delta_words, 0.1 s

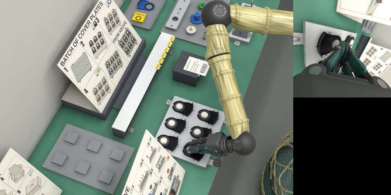R 123 1654 831, -71 64 29, -59 -77 25, 0. Base. Camera 1716, -3 84 54, 100 4 0

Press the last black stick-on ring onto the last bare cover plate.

R right 0 B500500500
